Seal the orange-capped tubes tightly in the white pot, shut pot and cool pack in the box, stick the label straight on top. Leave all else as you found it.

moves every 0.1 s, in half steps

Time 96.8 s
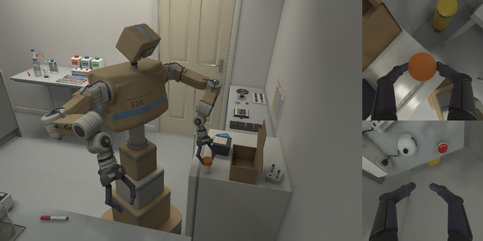C530 R462673406538587467566500576029t500477646i500523646e392621457 L550725537523591465416500445050t500533645i500467646e558641607

R505498515500498500500t500481500i500519500 Lt500491498i500514497
R513502530500494498500t500480500i500520500e500496500 Lt500501500i500499500
R527506552499488496500e492490501 Lt500503500i500497500
R541508572501484494500i500507500e494496501 L499494504t500505500i500496500
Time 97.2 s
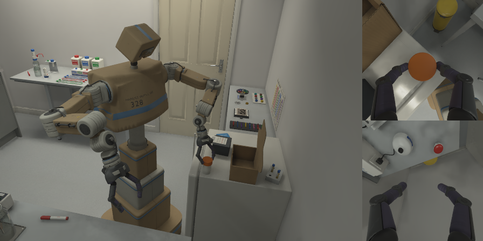C530 R466674413541586469561500579069t500456646i500542646e391621457 L550725537523591465416500445056t500536646i500463646e558640607

R548512587503482493500 L499486506500498500500t500514500i500487500
R553514592503480493500 L497476507498492502500t500512500
R555514596503478493500 L497464507495476509500t500507500i500492500
R556516598503478493500 L497458507493458517500i500498500
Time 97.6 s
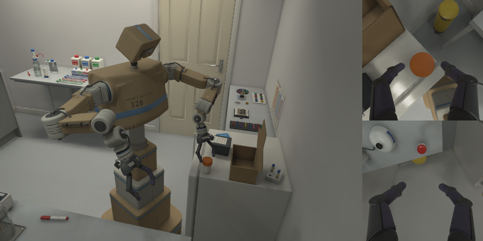C530 R478678432548584476549496587071t500456646i500544647e391623457 L550720538523591466423495436079t500548646i500452646e558639607

R553514596503478491500 L497460505490436526500
R555514594501478492500 L498466502487418533500e495482485
R555514596501478492500 L500470502486408535500e497470484
R553516596503478491500 L502472502486404535500e497464484
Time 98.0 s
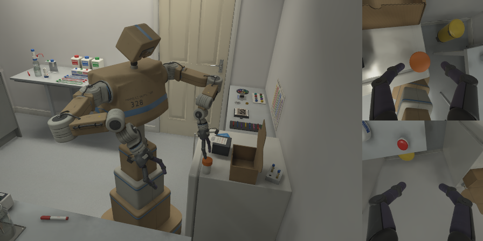C530 R488681448555582484537494593071t500456646i500544647e397626456 L550714538521593469465478409079t500548646i500453646e558634605

R553516596503480491500 L500474502488404535500e497462484
R555518596501480492500 L498472500488402535500e495458483
R553524594500478490500 L500472500487400533500e493460483
R553534592500478490500 L502472502489398532500
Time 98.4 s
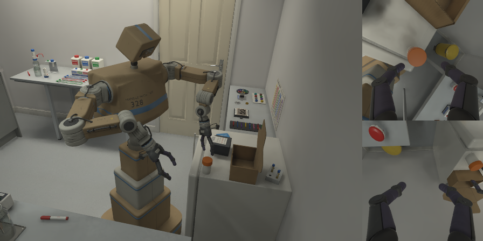C530 R501686470562578494521491597071t500456646i500544647e406630457 L550708538517595475545470416079t500548646i500453646e557626602

R547544585498480490500 L500474502491400530500
R547552585498480488500 L498472502491398530500e489460484
R547554581498480488500 L500472500492400526500e486448480
R545558581500480488500 L500472500492398526500e487456484
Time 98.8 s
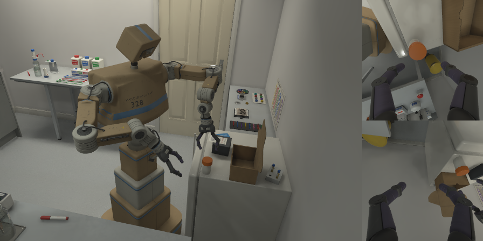C530 R512697487568573502506491599071t500456646i500544647e415640459 L550703537514597480593480469079t500548646i500453646e555619600

R547556581498482488500 L498480500494398525500e489478486
R545558581498482486500 L500490502494398523500e489484486
R547558581498482486500 L500500502496398521500e489492484
R547560581498482486500 L500510502496396521500e489498482
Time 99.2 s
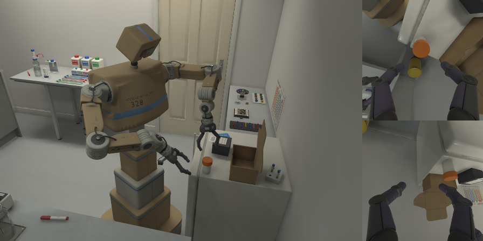C530 R521708502572568510494492600071t500456646i500544647e423652465 L550702537511598485595494532079t500548646i500453646e553615597

R546556579497482484500 L500518500497398519500e488512478
R547558581497482484500 L500522500499396516500e490522479
R544558580495482485500 L498522500499398516500e491520481
R545558581496482487500 L498522500498396514500e488518480
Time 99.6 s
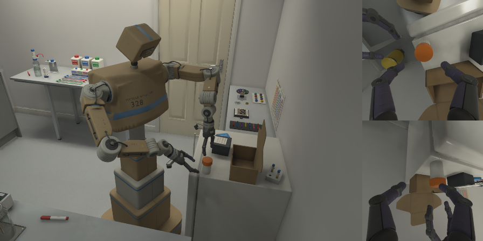C530 R532722520577561519479496598071t500456646i500544647e431663475 L550707537507599491541506591079t500548646i500453646e552618594

R541554574496484487500 L500522502500398512500e486516478
R540548566498486488500 L500522500502396512500e488522478
R529536548498490490500 L498522500502396512500e486520478
R518522531499492492500 L498522500504396510500e486524476
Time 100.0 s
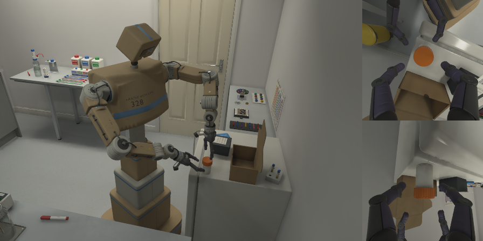C530 R540731532579555525470499596071t500456646i500544647e438670486 L551712537503600496470505595079t500548646i500453646e549622590

R507510515 L498520500503402508500e484518478
L498518500505412505500e484522476
L498510500503438504500e487514486
L498508502502460502500
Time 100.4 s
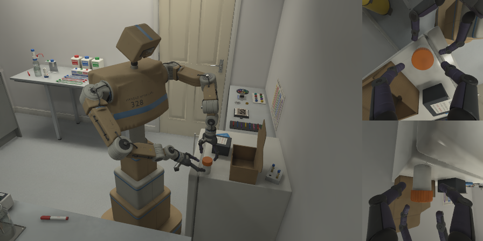C530 R540732534580554526469500595071t500456646i500544647e439672488 L551716537500600500427500568079t500548646i500453646e547626586

L498500502500478500500
hold
L496498503500498500500
hold
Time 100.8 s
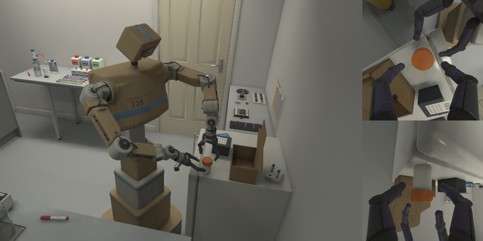C530 R541732534580554526469500595071t500456646i500544647e439672488 L551716537500600500420500560079t500548646i500453646e546626586

hold
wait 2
R498496502
R496494503
hold
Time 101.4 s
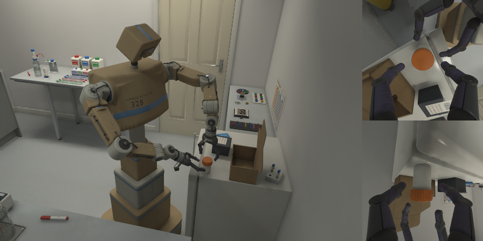C530 R540731534580554526469500595071t500456646i500544647e439672488 L551716537500600500420500560079t500548646i500453646e546626586

hold
hold
R504500501t500505500i500495500 L498504502t500494500i500505500
R509506505 L498510502
R520512509t500505500i500495500 L496522503i500505500
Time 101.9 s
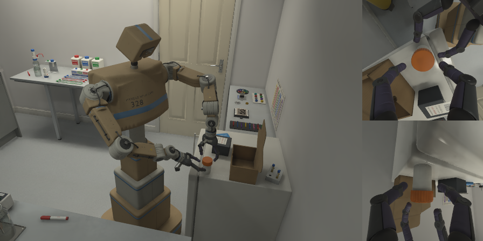C530 R542733534580554526469500595064t500460646i500540647e440672489 L551718537500600500420500560070t500543646i500456646e546627586

R526518512t500505500i500495500 L496530503t500495500i500505500
R531520513t500505500i500495500 L496532503t500495500i500505500
R528518511t500505500i500495500 L497524505t500495500i500505500
R520512509t500505500i500495500 L498512502t500495500i500505500
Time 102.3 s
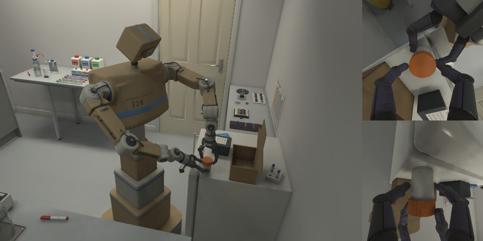C530 R548737536580554526469500595052t500466646i500535647e445673497 L551724537500600500420500560059t500537646i500462647e545631585

R511506506t500505500i500495500 L498504502t500496500i500505500
R503502504t500505500i500495500 Lt500500501i500505500
Rt500499500i500495500 Li500501500
Rt500507499i500490498 Lt500486497i500519496
Rt500521494i500470490 Lt500472492i500538487
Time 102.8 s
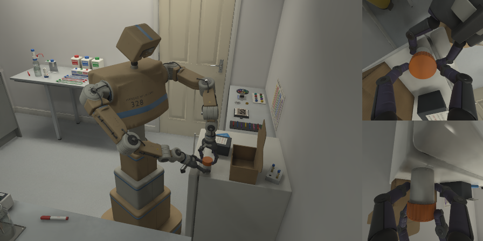C530 R549738537580554526469500595047t500467646i500531647e447673499 L551725537500600500420500560053t500535646i500465646e545632585

Rt500534486i500456478 Lt500463486i500550476
Rt500536484i500452474 Lt500465486
Rt500536484i500451474 Lt500463485i500551475
hold
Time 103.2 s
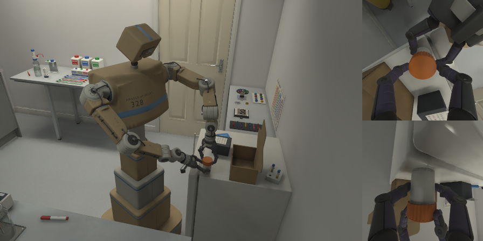C530 R550738537580554526469500595043t500470645i500530646e447673499 L551725537500600500420500560050t500533645i500467646e545632585

hold
Rt500535485
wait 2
L496498501500524500500
L496498501500566500500
L496500503498600500500
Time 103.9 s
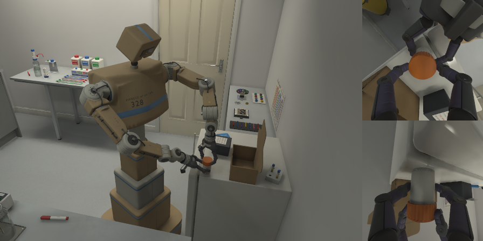C530 R549738537580554526469500595043t500470645i500530646e447673499 L551725537500600500428500569050t500533645i500467646e545631585

L498502502498610500500
L498502502500614500500
L498502500500612500500
L498500500500612500500
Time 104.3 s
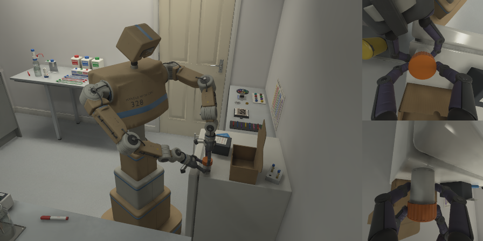C530 R549738536580554526469500595043t500470645i500530646e447673499 L551725537500600500507500600050t500533645i500467646e544628584

L498500500500612500500
L498500500500614500500
L498500500500614500500
L496500501498614500500
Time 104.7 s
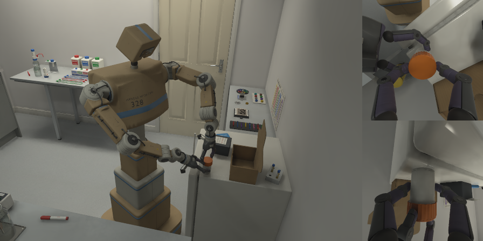C530 R549738536580554526469500595043t500470645i500530646e447673499 L551725537500600500570500572050t500533645i500467646e543624583

L496502501498612500500
L496500501500612500500
L496500501500614500500
L496500501500614500500
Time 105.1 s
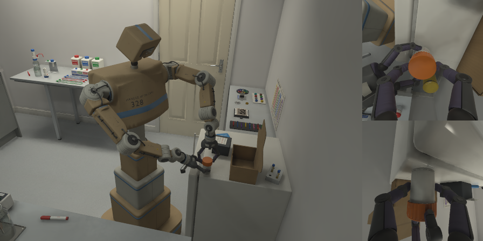C530 R549738536580554526469500595043t500470645i500530646e447673499 L551725537500600500600500490050t500533645i500466646e541620581

L496502501498612500500
L496500501498614500500
L496500501500614500500
L496502501500612500500
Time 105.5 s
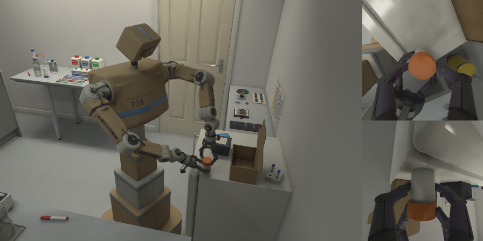C530 R549738536580554526469500595043t500470645i500530646e447673499 L551726537500600500571500429050t500533645i500466646e539618580

L496502501500614500500
L494502501498612500500
L494502501498614500500
L496500503500614500500
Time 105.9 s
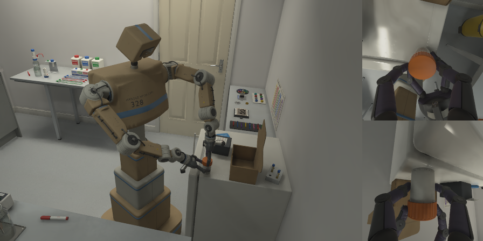C530 R549738536580554526469500595043t500470645i500530646e447673499 L551726537500600500489500401050t500533645i500466646e539618580

L496502503500616500500
L496502503500614500500
L496502503498614500500
L496500503498614500500
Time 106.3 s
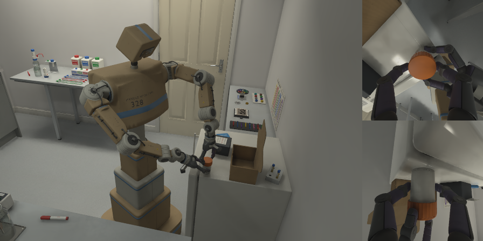C530 R549738537580554526469500595043t500470645i500530646e447673499 L551726537500600500420500440050t500533645i500466646e539618580

L496500503500612500500
L496502503500588500500
L496500503500546500500
L498500502
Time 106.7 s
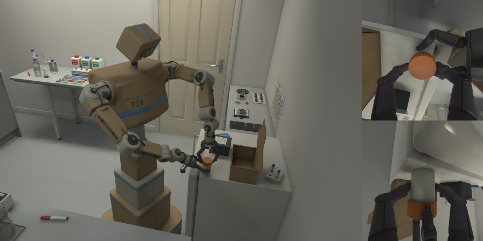C530 R549738537580554526469500595043t500470645i500530646e447673499 L551726537501600500400501495050t500533645i500466646e539618580

hold
hold
L498498502500500500500
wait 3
L498496502500500500500
hold
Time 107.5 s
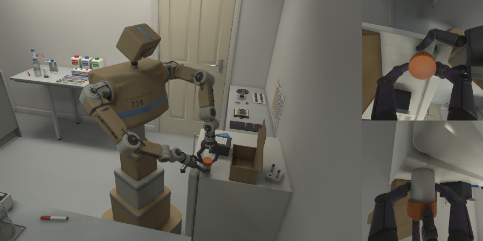C530 R549738537580554526469500595043t500470645i500530646e447673499 L551726537500600500400500496050t500533645i500466646e539618580

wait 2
L496498503t500474492i500538486
L496500503500498500500t500492499i500512498
L498500502500494500500t500501500i500499500
L498500502500486500500t500503500i500497500e511520506
L498500500500448500500t500505500i500495500e522542512
